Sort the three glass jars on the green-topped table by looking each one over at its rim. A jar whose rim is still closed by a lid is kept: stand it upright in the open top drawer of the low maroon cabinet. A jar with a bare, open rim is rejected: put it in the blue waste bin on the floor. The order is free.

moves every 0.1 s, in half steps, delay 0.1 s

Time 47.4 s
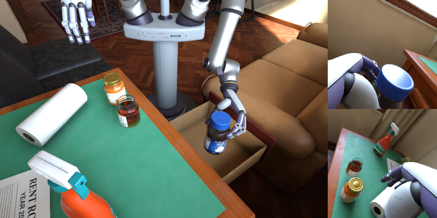C544 R441562411500600501503501400106t516488636i528614637m505615638r482615634 L550634362440553440430501571072t517496637i526409638m506406638r485411634

R516514472502496494500t500503501i500497500m500501500r500496500 L499604523502474501500
R520516463501494491500t500508501i500498500m500499500 L498600518502480501500
R525524454500494488500t500502500i500499500m500498500 L499598509500488500500
R527528451500494488500t500505501i500498501 L499592504498494499500
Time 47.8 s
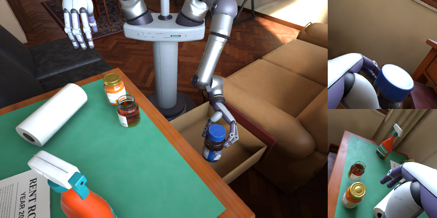C544 R445565405505600502506502400101t517494637i528609638m505612638r483610634 L551657367452553430418500557072t517496637i526409638m506406638r485411634

R530534448500492488500t500511501i500493501m500495500 L501574503
R528538449499492487500t500498499i500500499m500499500 L499554502t505460494m500513498
R525542462498494489500i500502499 L500536500
R519542474498496492500 L500526500
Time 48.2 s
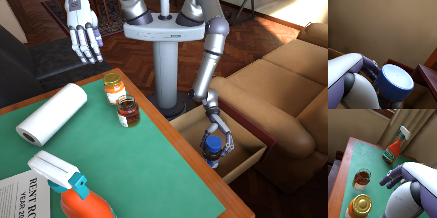C544 R451572394514599503512501401087t517503638i527604639m506608638r483609634 L551674368454553429416501554072t517496637i526409638m505406638r485411634

R512538486 L501518498
R504530498 L500514500
R501516503 L502506501
L501504503502500501500t501460494r500505499
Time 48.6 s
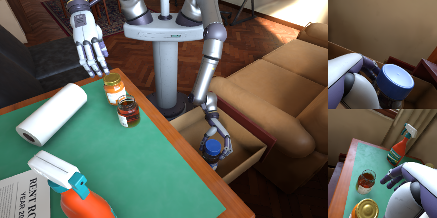C544 R454580390517598503514500401098t516495637i528609638m505609638r483609634 L551679367454553428416501554072t519496637i526408638m506406638r485412634

hold
R500500500
L500498500500500500500
hold
Lt500460494
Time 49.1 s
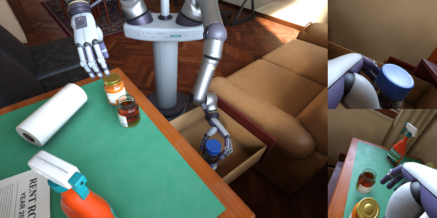C544 R454581391517598502514500401098t516494636i528609638m505609638r483609634 L551679367454553429416501554072t519496637i526408638m505406638r485412634

hold
L500498500
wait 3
R500504500t500502500 Lt500462495i499522497
R503520499t500505500i500495500m500495500r500495500 L500500500t499482499i499511499m500506499r500502500
R507542500 Lt501500500i500499500m500499500r500499500
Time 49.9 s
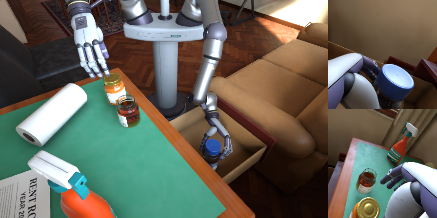C544 R454582391517598502514500401097t517495637i528609638m506609638r483609634 L551679367454553429416501554072t518496637i526409638m506406638r485412634

R509564501m500495500r500495500 Lt500501500
R509574501t500504501m500499500 Lt501501500i500498500m500498500r500498500
R510568499t500501500i500499500m500499500 Lt500501500i500498500m500498500r500497500
R509550501t500504500i500498500m500497500r500498500 Lt501502500i500496500m500496500r500496500
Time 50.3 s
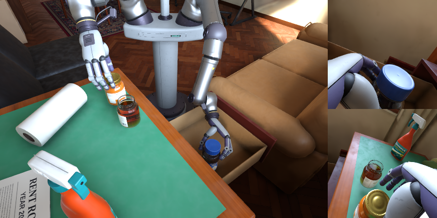C544 R456596391517598503514500401087t517501637i527604638m505604638r483604634 L551679367454553429416501554077t518499637i526407638m506405638r485410634

R506536502t500504500i500495500m500495500r500495500 Lt500507500i501488500m500490500r499486500
R503520499t500505500m500495500 Lt499512499i502484500m500485500r499484500
R500510500t500505500i500495500m500495500r500495500 Lt499511499i501487500m500485500r499484500
Rt500504500i500495500m500495500r500495500 Lt499506499m500490500r499490500
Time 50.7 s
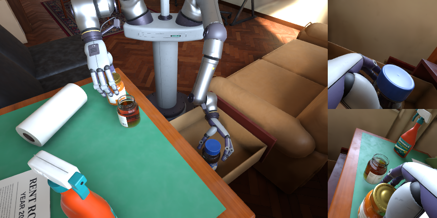C544 R457603391517598503514500401078t517505637i527599638m506599638r484599634 L551679367454553429416501554099t517508636i528393638m505392638r483396634

R500500500t500504500i500495500m500495500r500495500 Li500495500r499492500
Rt500504500i500495500m500495500r500495500 L502500501r499494500
Rt500504500i500495500m500495500r500495500 L502492504
Rt500504500i500495500m500499500r500495500 L504480508
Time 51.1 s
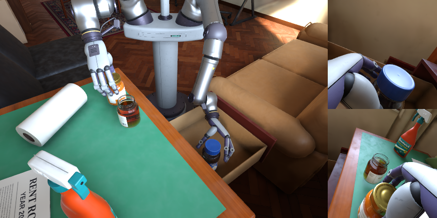C544 R457603391517598502514500401068t517510637i526593638m505594638r484594634 L551678368454553429416501554106t517512636i528386638m505386638r483386634

Rt500499500i500499500r500495500 L508456513
Rt500513499i500493499m500496499 L513432520
Rt501528496i499485498m500491498 L517408525
Rt503539492i498478497m500487497 L520392528502500501500
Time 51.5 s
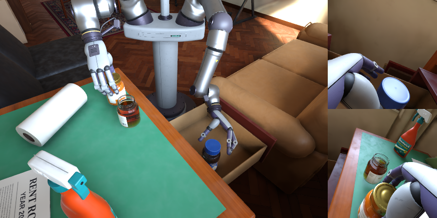C544 R457603391517598503513500401065t517511637i526591638m505593638r485588634 L553667371455553428416501554106t517512636i528386638m505386638r482385634

Rm500487498 L524386525507498497500
Rt503539491i498476496m500484497r500497500 L528382523511496490500
L533382519516494487500
L534388513520492484500
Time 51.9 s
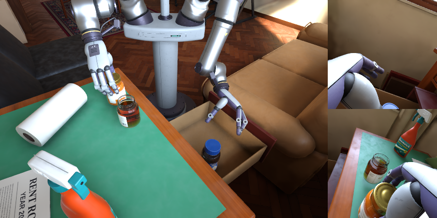C544 R457603391517598503514500401062t517513637i526591638m506593638r485587634 L559642377459559430414502552106t517512636i528386638m506386638r482385634

R498492499 L535400509520492484500
R498484499 L533416505520492487500
R499466497 L532426502519494489500
R499454497 L529434500518496490500
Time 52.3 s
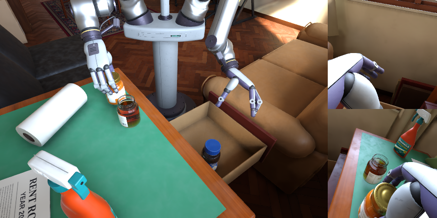C544 R457601391517598503514500401062t516513637i526591638m506593638r485585634 L567622379471572437412504546106t517512636i528386638m506386638r482385634

R497448501 L529442500515498491500
R499454502 L529448500514498493500
R502472501 L530454498515500495500
L528454497514500497500
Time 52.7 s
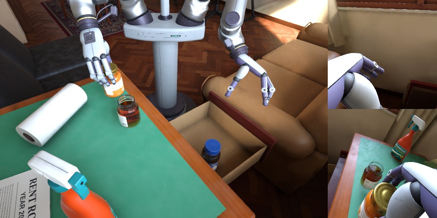C544 R457592391517598503514500401062t516513637i526591638m505593638r485585634 L574611379477581446411504545106t517512636i528386638m505386638r482385634

L528456497511502498500
L528458497511502498500
L528462497513502499500
L527462499511502498500
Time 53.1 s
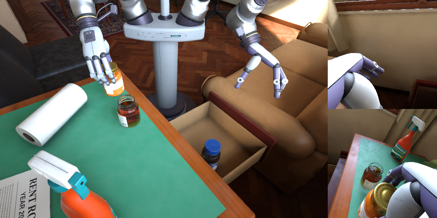C544 R457592391517598503514500401062t516513637i526591638m506593638r485585634 L580601379478585453411502546106t517512636i528386638m506385638r482385634

L523468498508504498500
L516478498507504500500
L508490498
hold
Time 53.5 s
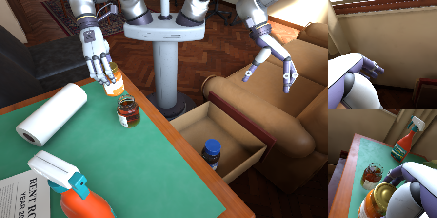C544 R457592391517598503514500401062t516513637i526591638m505593638r485585634 L584596379478588459412500547106t517512636i528386638m506385638r482385634

hold
hold
R520494506
R543490511501500503500
R567488515
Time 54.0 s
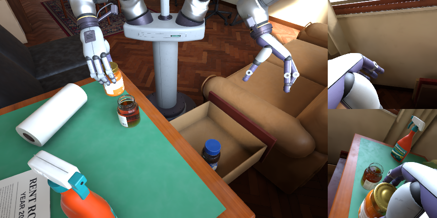C544 R458592391517598503513500401062t516513637i526591638m505593638r485585634 L584595378477588459412500548106t517512636i528386638m506385638r482385634

R582488518
R590492516
R592498513
R594508509500502500500
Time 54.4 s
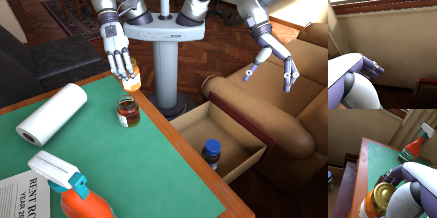C544 R475590395516599503514501401062t516513637i526591638m505593638r485585634 L584595379477588459412500548106t517512636i528386638m505385638r482385634

R593514508t505538491
R593522504501502498500
R593532501501504498500
R594544502498508499500
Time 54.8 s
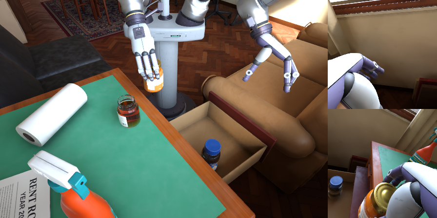C544 R495593396515599503512501401062t517513637i526591638m505593638r485585634 L584595379477588459412500548106t517512636i528386638m506385638r482385634

R593552504498508499500 L497498501t500493501i500502500m500503500r500502500
R592562505501510498500 L478492497500504500500t500491501i499508500m500505500r501508500
R583566504500512500500 L455484492503510499500t500492501i499505500r501510500
R578574508498512499500 L427474488503514499500t500496500i499505500m500505500r500504500
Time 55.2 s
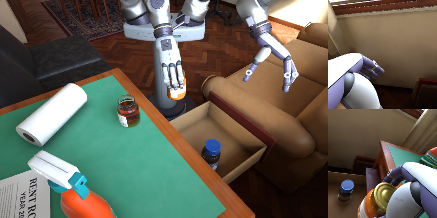C544 R516605397516599502506502400062t517513637i526591638m505593638r485585634 L582595378477588459413500548101t517506637i528389638m505388638r483387634

R574580511498512499500 L407468485504518498500i500503500m500505500r500504500
R568586513498512499500 L394464483504520498500i500501500m500499500r500502500
R562588515498512499500 L396466484504520501500t500494501i500504501m500501500
R556592517498512499500 L392464486503522499500t500499500i500501500m500502500
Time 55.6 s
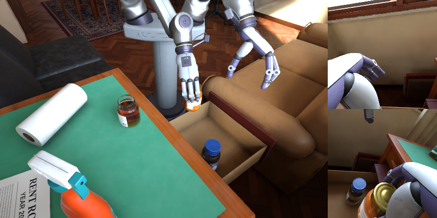C544 R532623400515599500497501400062t517513637i526591638m505593638r485585634 L563588375474590465419499559092t517502637i527395638m505393638r483394634

R552598520500512500500 L390464485503524499500
R545598520501512498500 L389464487502522501500t500503500
R538600518498512499500 L391466488502522501500
R532602516498510499500 L390468490500524500500t500501500
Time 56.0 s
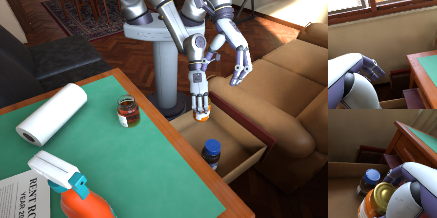C544 R544645404516599499488501401062t517513637i526591638m506593638r485585634 L539581373469591472430498571089t517501637i527396638m505395638r483395634

R528606516498508499500 L392470489500524500500
R516604508 L391472491499522502500
R509600504500502500500 L388474491499522502500
R503586499 L384478491497524501500
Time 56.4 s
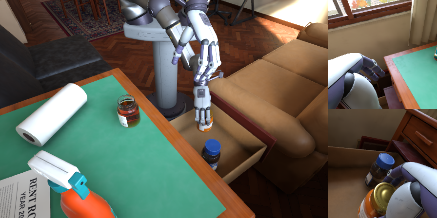C544 R549668407516599498482500402062t517513637i526591638m506593638r485585634 L515574371465591478443498582090t517502637i527396638m505395638r483395634

R499564497 L388488491496524502500
R498544496 L390502492496522502500
R499532497 L400520492496518502500
R499520497 L431536493496510502500
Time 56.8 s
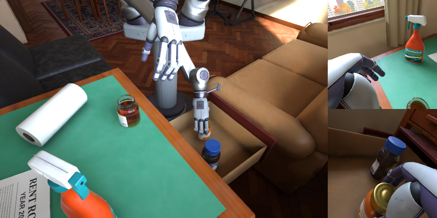C544 R550684408516599498482501402062t517513637i526591638m506593638r485585634 L490571369461590483459499591090t517502637i527396638m505395638r483395634

R500514500 L462542492499504502500
R501504498 L487526494
L497510498
hold
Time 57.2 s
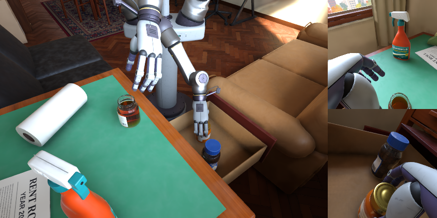C544 R550687407516599498482501402062t517513637i526591638m506593638r485585634 L480578368459590484463500593090t517502637i527396638m506395638r483395634

hold
R500496500
hold
hold
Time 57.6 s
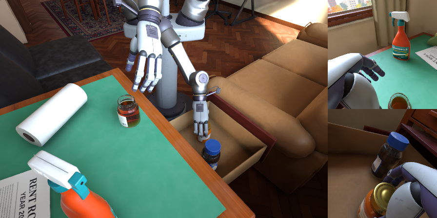C544 R550687407516599498482501402062t517513637i526591638m505593638r485585634 L480578368459590484463500593090t517502637i527396638m506395638r483395634

hold
R501500498t502524497i499486499m500490499 L493518496t500496500i500505500m500504500r500504500
Rt500504500i500498500m500498500 L483540489t500495500m500505500
R500500500t500499500i500501500m500501500r500501500 L477562485i499505500m500505500r500504500
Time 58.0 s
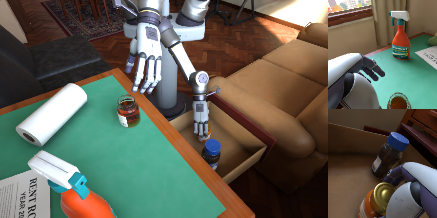C544 R550687407516599498482501402063t517513637i526591638m505593638r485585634 L479581367459590484463500593086t517500637i527398638m505397638r484397634

Rt500499500i500502500m500502500r500502500 L474568485t500499500i500501500m500501500r500504500
Rt500499500i500502500m500502500r500503500 L476564489t500492501i500505501m500502500
Rt500499500i500503500m500503500r500504500 L481550492t500499500i500503500m500502500r500501500
Rt500492499i501507500m500507500r499511500 L487534494t500497500i500504500m500505500r500505500
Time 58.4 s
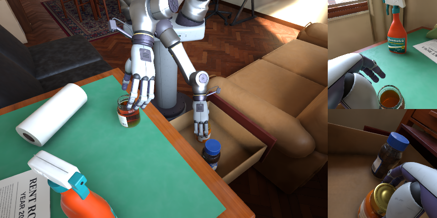C544 R550687407516599498482501402068t517510637i526593638m506595638r485587634 L474595364459590484463500593077t517494637i527403638m505400638r484401634

Rt500486499i501511500m500512500r499515500 L492522497t500499500i500503500m500505500
Rt500488500i501510500m500511500r499514500 L497508498t500498500i500504500m500505500
Rt500499500i500501500m500502500r500504500 Lt500497500i500504500m500505500r500505500
R500490500t500499500i500503500m500503499r500505500 Li500504500m500505500r500505500
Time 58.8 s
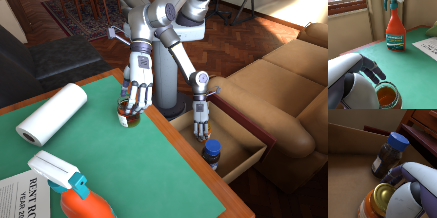C544 R550687407516599498482501402092t516497636i527604638m505607638r484603634 L473598364459590484463500593070t517493637i526407638m506406638r484405634

R500476500t500499500m500501500r500504500 Li500504500m500505500r500505500
R500448500m500501500 L500500500t500497500i500504500m500505500r500505500
R498420503 Li500505500m500505500r500505500
R486396503501500498500 Lt500497500i500505500m500505500r500505500
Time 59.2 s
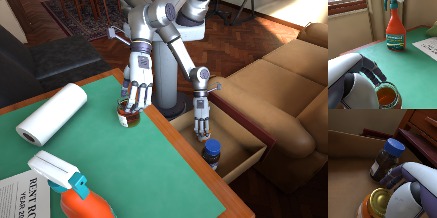C544 R550679407516599497482500402093t516497637i528606638m505607638r483606634 L473598364459590484463500593062t517490637i526412638m506412638r485412634

R470388502502498497500 Lt500497500i499505500m500505500r500505500
R450388503505496496500 Lt500496500i499506500m500505500r500505500
R434390509506496494500 Lt500496500i499506500m500505500r500505500
R425398516 Lt500496500i499506500m500501500r500505500
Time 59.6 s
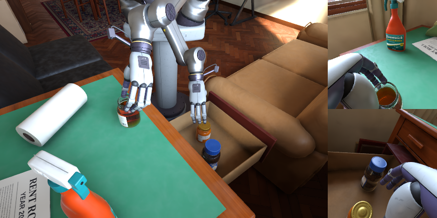C544 R542655408519598498483502401093t516496637i528606638m505607638r483607634 L473598364459590484463500593052t517486637i525418638m505417638r485418634

R420402519503498495500 Lt500495500i500501500r500506500
R418406523502500497500 Lt500492499i500506499m500504499r500505500
R415408523502502497500 Lt501478496i499514496m500509497
R413410527501504498500 Lt502466491i498523494m500514496
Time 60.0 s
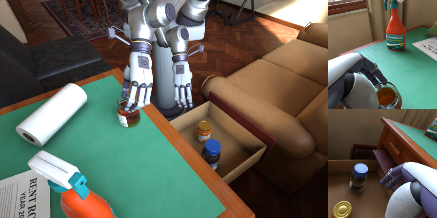C544 R526634412522598499484503401093t516496637i528606638m505607638r483607634 L473598364459590484463500593048t517483637i525419639m505417638r486424634

R412416528500506500500 Lt503463490i498524493m500514496
R409418529500508500500 Lt503462489i498526493m500516496r500502500
R406422530500510500500 Lt503463489
R400426528497512501500 L502494501r500502500
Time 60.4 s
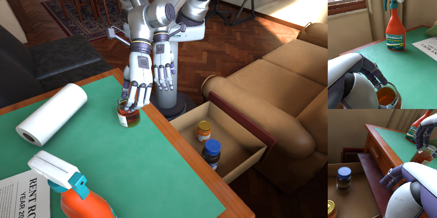C544 R507615418523597497479502402093t516496637i528606638m505607638r483607634 L472598364459590484463500593045t517481637i525421638m506418638r486426634

R394432526499514502500 L502484501
R390444526501516503500 L502468501
R386454524501520503500 L503454499
R381462520502522501500 L504448501
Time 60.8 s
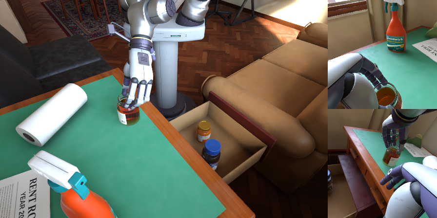C544 R484602423522597492468500405093t516496637i528606638m506607638r483607634 L473595364459590484463500593045t515481637i525421639m506419639r486427634

R379468516502522501500 L504454501
R379474516501522503500 L502470501t506463489
R376478517501524503500
R379482516501526503500
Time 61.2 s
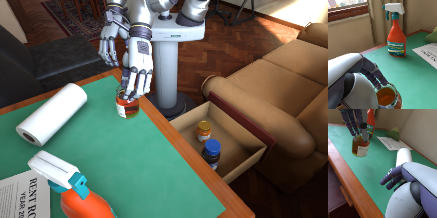C544 R457595427520597489452500412093t516496637i528606638m506607638r483607634 L473587364459590484463500593045t516481637i525421639m506419639r486427634

R387484515502524504500
R405486514503520502500
R429490510502514501500
R463496505499508502500
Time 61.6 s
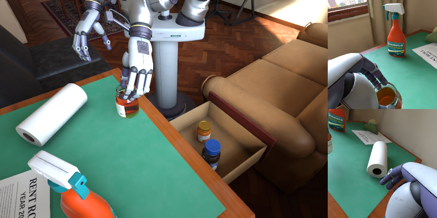C544 R435592430517598487439501421093t516496637i528606638m505607638r483607634 L473587364459590484463500593045t516481637i525421639m505419639r486427634

hold
hold
hold
L511494512500498500500
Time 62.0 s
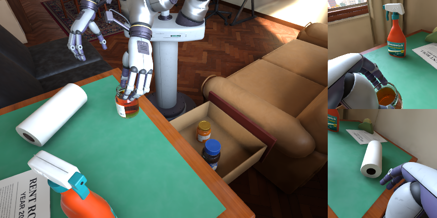C544 R432591430516598486437500422093t516496637i528606638m505607638r483607634 L473587364459590484463500593045t516481637i525421639m506419639r486427634

R500500500 L525490528501496498500
L537484546501492496500
L548486562502490497500
L557488578501490498500
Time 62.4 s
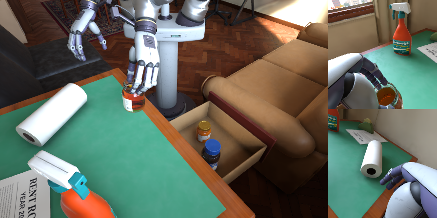C544 R432591430516598486437500422093t516496637i528606638m506607638r483607634 L479586371461591482459501591045t517481637i525421639m505419639r486427634

L562494584501490498500
L562504591501490498500
L561514593503490499500
L553528590503492499500
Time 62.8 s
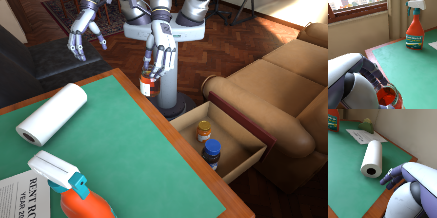C544 R432591430516598486437500422093t516496637i528606638m506607638r483607634 L493586390463590479452501588045t517481637i525421639m506419639r486427634

L543540581501494498500
L533554574501496498500
L527564565
L521570559
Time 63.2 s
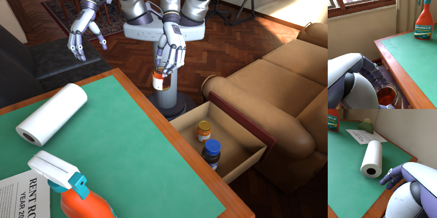C544 R432591430516598486437500422093t516496637i528606638m505607638r483607634 L501596407463590478449500586045t517481637i525421639m506419639r486427634

L516574556501500498500
L511578553501504498500
L509582549501506498500
L508590550500510500500
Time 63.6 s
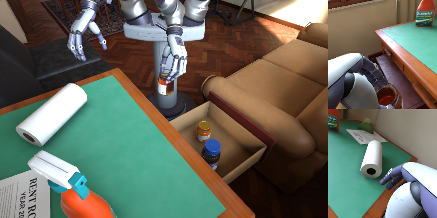C544 R432591430516598486437500422093t516496637i528606638m506607638r483607634 L504613419463591480451500587045t517481637i525421639m505419639r486427634

L509594549500514500500
L510596550500518500500
L510598550500522500500
L512598551500528500500
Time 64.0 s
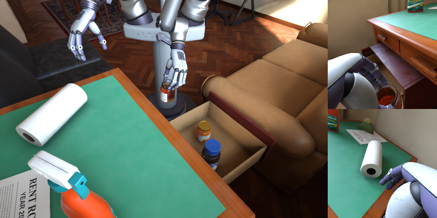C544 R432591430516598486437500422093t516496637i528606638m505607638r483607634 L506634430461591484462500593045t517481637i525421639m506419639r486427634

L515598550498532499500
L516598551500532500500
L518596550500532500500
L519598548500530500500
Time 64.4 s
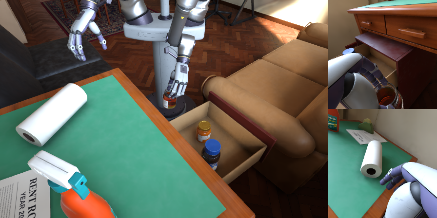C544 R432591430516598486437499422093t516496637i528606638m506607638r483607634 L509656442459591494485500599045t517481637i525421639m505419639r486427634

L520598546500528500500
L521600545500526500500
L522604539500524500500
L522604529498520499500
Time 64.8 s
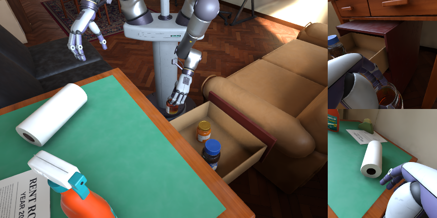C544 R432591430516598486437500422093t516496637i528606638m506607638r483607634 L513678452458591503506500600045t517481637i525421639m505419639r486427634

L521606523498516499500
L518606517500510500500
L516610508500506500500
L513610499
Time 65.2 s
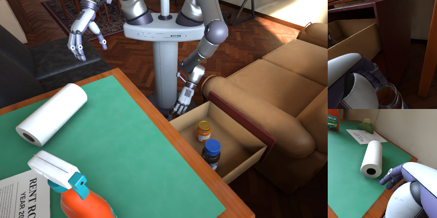C544 R432591430516598486437500422093t516496637i528606638m506607638r483607634 L516702457459591507517500599045t517481637i525421639m505419639r486427634

L509610494
L512606486
L518602480
L521584475
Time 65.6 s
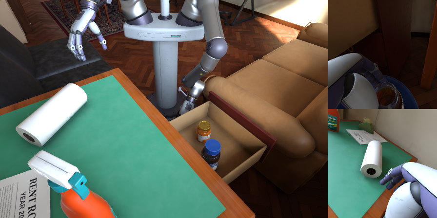C544 R432591430516598486437499422093t516496637i528606638m506607638r483607634 L518727455458591507518500598045t517481637i525421639m506419639r486427634

L522564474
L523550472499498497500
L522538474
L518528476t505463489i498526492m500516494
